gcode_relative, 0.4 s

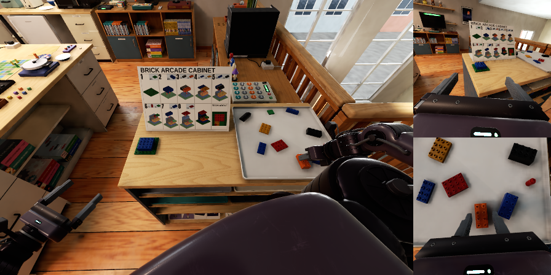R 200 -576 50, 33 -17 -93, -46 -89 0, 47. L 461 199 130, 60 -78 -19, -79 -61 0, 110. Base. Head -31 51. Camera 117 -39 611, 54 -32 -78, -51 -86 0

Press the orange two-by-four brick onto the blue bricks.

T1 G91 G1 X3.1 Y1.3 Z-22.1
T2 G91 G1 X0.3 Y0.0 Z-0.2
